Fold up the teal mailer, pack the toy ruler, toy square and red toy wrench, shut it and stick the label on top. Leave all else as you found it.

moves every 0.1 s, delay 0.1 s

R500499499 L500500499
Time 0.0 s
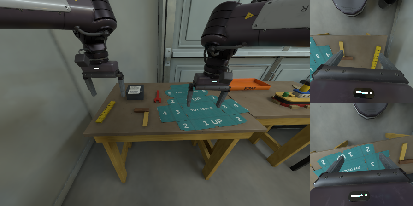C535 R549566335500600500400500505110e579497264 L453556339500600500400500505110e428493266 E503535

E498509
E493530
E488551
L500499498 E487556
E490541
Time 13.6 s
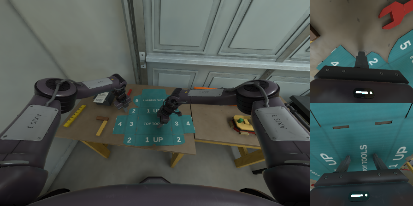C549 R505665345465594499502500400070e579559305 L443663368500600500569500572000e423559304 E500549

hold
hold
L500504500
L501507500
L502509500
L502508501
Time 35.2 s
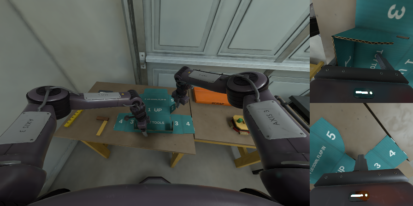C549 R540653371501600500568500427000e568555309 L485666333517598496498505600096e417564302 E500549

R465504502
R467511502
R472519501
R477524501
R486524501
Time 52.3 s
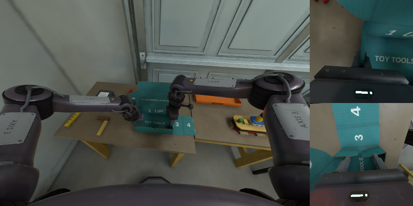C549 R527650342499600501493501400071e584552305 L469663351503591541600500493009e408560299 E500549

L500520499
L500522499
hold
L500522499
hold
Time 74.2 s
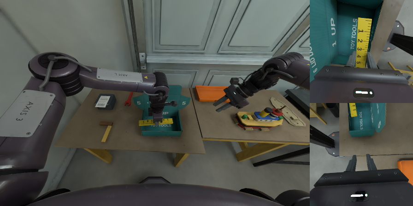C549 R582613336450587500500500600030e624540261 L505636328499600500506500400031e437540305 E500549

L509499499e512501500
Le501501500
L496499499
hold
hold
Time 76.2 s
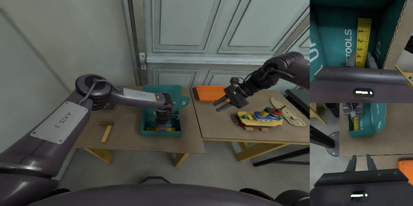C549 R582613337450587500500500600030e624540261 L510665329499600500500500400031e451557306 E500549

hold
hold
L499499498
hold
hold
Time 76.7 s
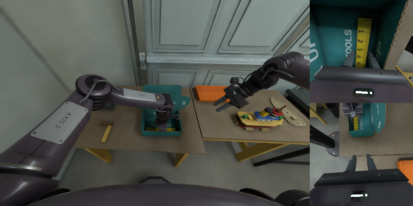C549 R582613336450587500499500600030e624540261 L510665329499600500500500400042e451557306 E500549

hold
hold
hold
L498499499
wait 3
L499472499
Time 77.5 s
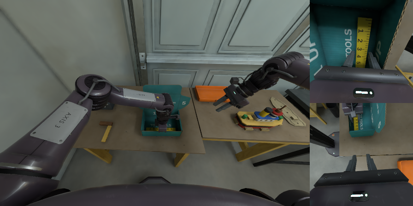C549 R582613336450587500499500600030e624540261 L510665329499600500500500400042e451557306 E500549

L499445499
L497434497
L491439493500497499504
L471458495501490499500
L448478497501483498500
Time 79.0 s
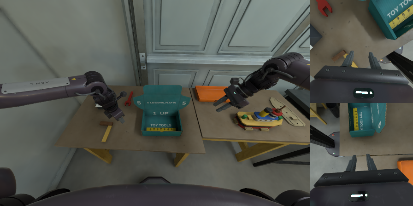C549 R583613337450587500499500600030e625541262 L445635333505599511576503435046e388543281 E500549

L486500561502476498500
L495500562502476498500
L508503556503476498500
L518512545503478498500
L517532530503486499500
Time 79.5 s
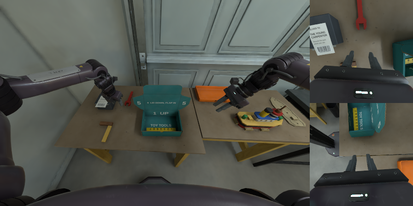C549 R583613336450587500500500600030e625540261 L437636364503599516597501476046e399546291 E500549

L510547516
L504535506501499500500
L502512501
hold
hold
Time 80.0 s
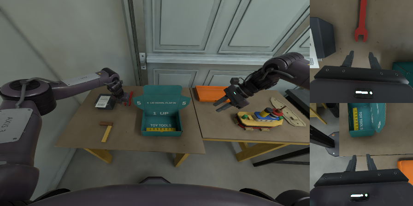C550 R582613336450587500500500600030e625540261 L442651374502598519599500489046e410556298 E500549

hold
hold
L500500499
hold
hold
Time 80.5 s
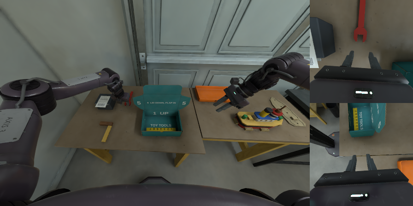C549 R582613336450587500499500600030e625540261 L442651374502598519599501489046e410556298 E500549

hold
L500506521508500499500e510505505
L502512543516500498500
L502515548518500498500
L501515544517500498500
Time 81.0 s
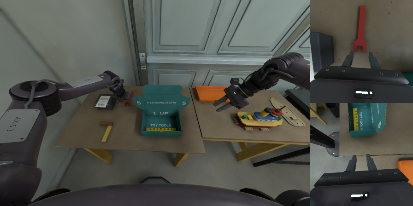C549 R582613336450587500500500600030e625541261 L443655386503594533599500489046e412558300 E500549

L501515532512501498500
L501515519506501499500
L501515511503500500500
L501514507502500500467
L500508503
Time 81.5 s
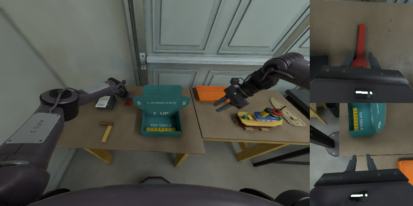C549 R583613336450587500500500600030e625541261 L444664400505588546599501489046e421567302 E500549

L499502499
hold
hold
hold
hold
hold
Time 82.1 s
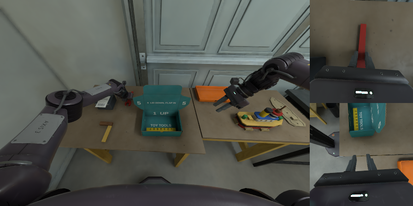C549 R582613336450587500500500600030e625541261 L444665401505588547599501488021e423570302 E500549

L499499498500500500490
L499497498
L499485498
L499469498
L499453498
L498444495
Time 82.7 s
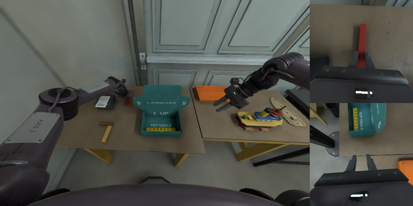C550 R582613336450587500499500600030e625541261 L444659400505588547599501488020e420565301 E500549

L494446482499505499500
L489458466499510500500
L484476452500515500500
L483492442500518499500e451489464
L486500437499519499500e456494461
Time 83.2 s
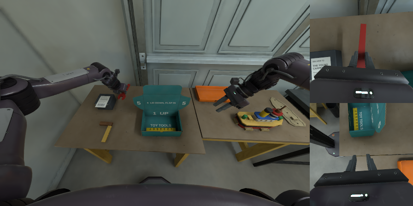C549 R582613336450586500499500600030e625541261 L440635388511588546597501475020e399550292 E500549

L492501436499520500500e462495459
L498501435499520500500
L503502435499520500500
L508500436500520500500
L513501437499521499500
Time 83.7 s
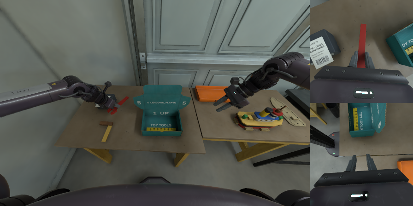C549 R583613337450587500499500600030e625540261 L437634354526588539582501442020e379548268 E500549

L527501444499523499500
L541501454499525500500
L554501471499524500500e512493527
L561501488500521500500e524492545
L563501496500519500500e530492550
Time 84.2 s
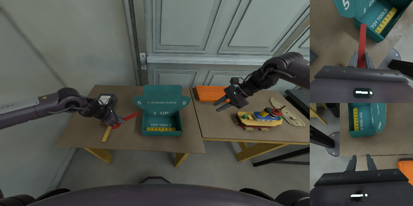C549 R583613337450587500499500600030e625540263 L456635329540588524551500414020e376549264 E500549

L563501498500519500500
L562499498500519500500
L562499498500519499500
L561499498500519499500
L557499498500517500500e550498533
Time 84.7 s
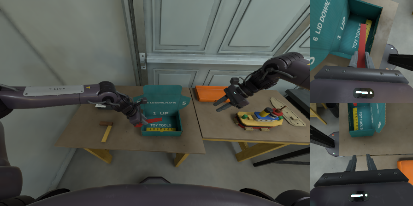C549 R582613337450587500500500600030e625540261 L490635328546589507516500401020e396546289 E500549

L535499498500510500500e532498519
L511499499e510500506
Le501500501
L496499499501500499500
hold
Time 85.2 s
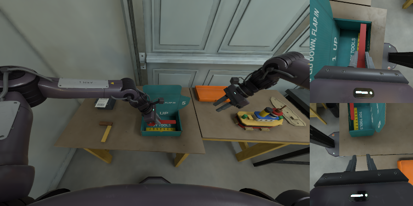C549 R582613336450586500500500600030e624540261 L506635328546589500500500400020e409545298 E500549

hold
L499510515
L498522528
L497531526
L497534518500500500500
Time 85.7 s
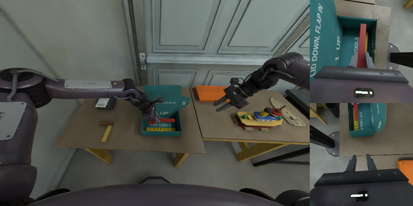C549 R582613337450587500500500600030e624541262 L506640334547588500500500400020e412548300 E500549

L498536508
L498536501
L498528498
L499520498
L499515499
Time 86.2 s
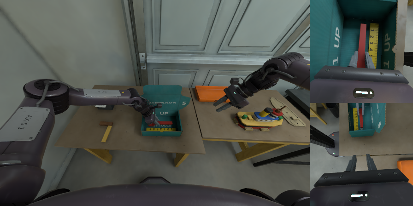C549 R582613336450587500500500600030e625541261 L505659339547588499499500400020e418559302 E500549

L499512499500500500510
L499506499
hold
L499500498
hold
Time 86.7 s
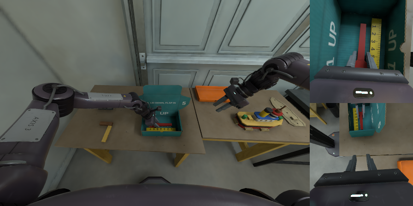C549 R582613336450587500499500600030e625540261 L505665339547588499499500400030e420562302 E500549

hold
hold
hold
L498499499
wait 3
L499472499
L499445497
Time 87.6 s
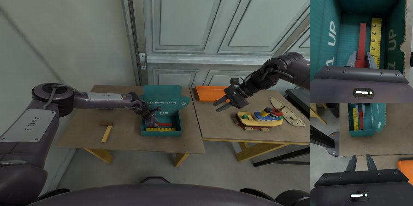C549 R582613336450587500499500600030e625541261 L505665339547588499499500400030e419562302 E500549

L499438487
L496446475500498500522
L479459473498490503500e472476485
L459474477495481505500e468481480
L444487488493473507500
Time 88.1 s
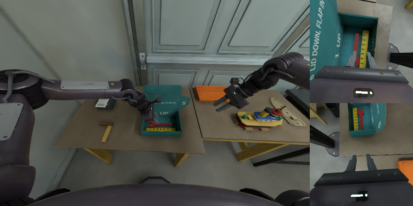C549 R582613336450586500500500600030e624540261 L501637331545589502506499400030e407546297 E500549

L435496498491468508500
L432502501491466509500
L433502502491466509500
L432501501491466510500
L432500501492466510500e483497480
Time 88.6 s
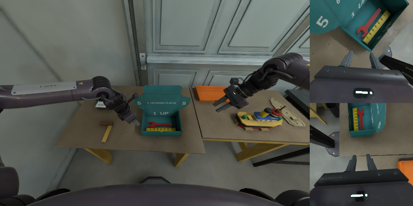C549 R583613337450587500499500600030e625541262 L468635329528596510561490421052e390544283 E500549

L432501500492466509500e487496482
L431502500491466509500
L433506500492467509500
L438515500492470509500
L457534499494479506500
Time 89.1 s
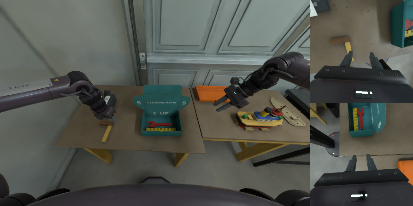C549 R583613337450587500499500600030e625540262 L432635329507600505597495474052e381543272 E500549

L480548499498490504500
L493535499500497502500
L499511499
L500500499
L500499498500500500500
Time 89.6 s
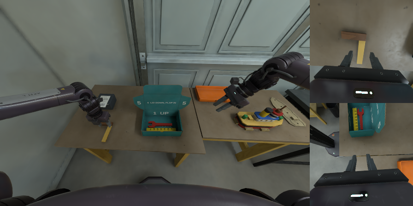C549 R583613336450587500499500600030e625540261 L420651328500600500600500495052e382549273 E500549

hold
L500502500
L499515500500501500500e504502507
L499527499500502500500
L500526498500502500500
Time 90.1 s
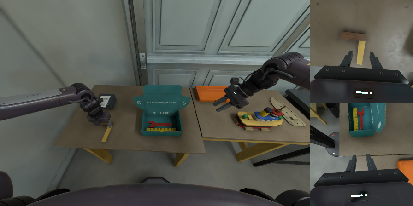C549 R583613337450587500499500600030e625541262 L420654329500600500600500494052e382550275 E500549

L500520498
L500515499
L500514499501501500467
L499508499
hold
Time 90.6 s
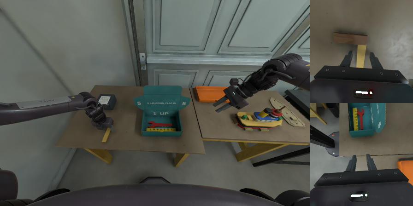C549 R583614337450587500500500600030e625541262 L420666329500600500600500492052e385555278 E500549

L500499499
hold
hold
hold
hold
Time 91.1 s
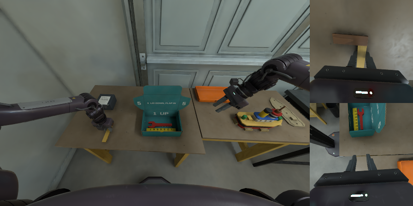C549 R583614337450587500500500600030e625541262 L420667329500600500600500492025e385555278 E500549

hold
L500500499500500500492
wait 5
L499485499
L499468499
L500451499
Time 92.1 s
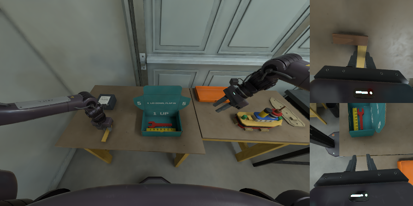C549 R583614336450587500499500600030e625541261 L420663329500600500600500492025e384554277 E500549

L504443498500501500500e496478492
L519447499500508500500e504478502
L537459498499517500500
L552477499499524501500
L560492499499528500500
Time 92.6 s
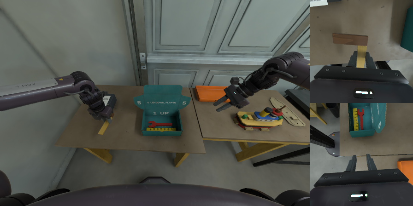C549 R583612337450587500499500600030e625540262 L431636329500600500597500475025e384543275 E500549

L564499498500529500500
L564500497500529500500e541494535
L563500496500529499500e544494532
L562500497500529499500e548496529
L562500498500529499500e552498526
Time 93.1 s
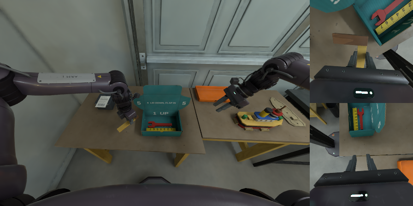C549 R582613336450587500500500600030e625540261 L466636328499600500569500427025e403540293 E500549

L562500498500529499500e556498522
L562500498501529500500
L562499498501529500500
L563499497500529499500
L558500497500527499500
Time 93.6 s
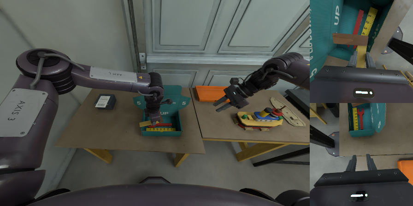C549 R582613336450587500500500600030e624540261 L500637328499600500520500402025e433538304 E500549

L535499498500517499500
L510499499
hold
L496499499
hold
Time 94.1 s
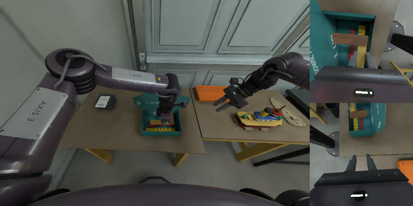C549 R582613336450587500500500600030e624540261 L513637328500600500499500400025e448538305 E500549

hold
hold
L500499499
hold
hold
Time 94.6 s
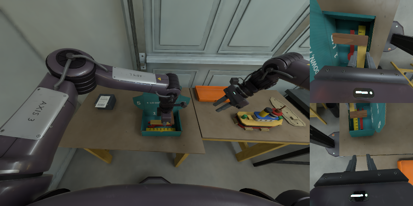C549 R582613336450587500500500600030e624540261 L513637328500600500499500400025e448538305 E500549

L500519500
L501538502
L501544502
L500540500501500500500
L499531499
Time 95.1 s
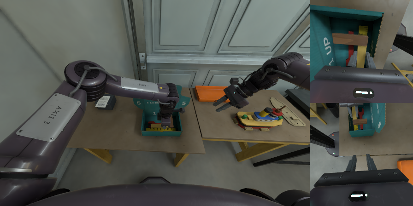C549 R582613336450587500500500600030e624540261 L514652329500600499500499400025e451546306 E500549

L499522498
L498516498
L499512499500500500511
L499507499500500500500
hold
